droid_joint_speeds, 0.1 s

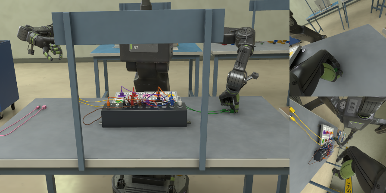R joints 91 92 -87 93 -24 83 27, 396 -367 271, 65 57 -51, -65 76 1, 13, tips 15 27 124, 15 66 125, 6 43 74, -10 40 66, -22 39 59. L joints 83 76 -111 89 102 -98 -136, 268 487 15, -11 23 -97, 89 46 1, 5, tips 15 -33 124, 16 -61 126, 6 -44 74, -10 -40 66, -21 -39 60. Torso joints 452. Base. Camera 1688 394 530, -92 -23 -31, -23 97 -2

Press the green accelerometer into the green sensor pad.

[0.00, 0.00, 0.00, 0.00, 0.00, 0.00, 0.00, 0.87, 0.000, 0.000, 0.000, 0.000, 0.000, 0.000, 0.000, 0.000, 0.000, 0.000, 0.000, 0.000, 0.000, 0.000, 0.000, 0.00, 0.00, 0.00, 0.00, 0.00, 0.00, 0.00, 0.99, -0.001, -0.052, -0.001, 0.007, 0.049, 0.003, 0.000, 0.000, 0.000, 0.000, 0.000, 0.000, 0.000, 0.000, 0.000, 0.000, 0.000, 0.000, 0.00]
